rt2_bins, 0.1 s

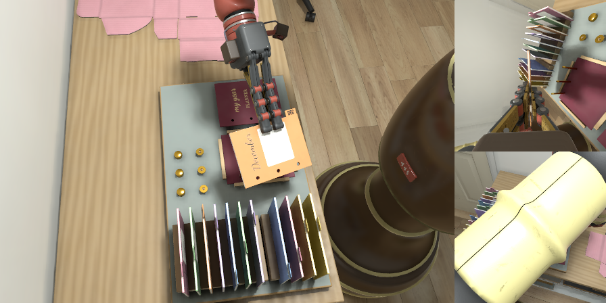R 481 -136 948, -1 91 -42, 21 -41 -89, 3. Base. Camera 670 167 1555, -14 -40 -91, -95 30 1

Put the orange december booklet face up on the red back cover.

0 126 121 123 137 135 119 255 128 128 128
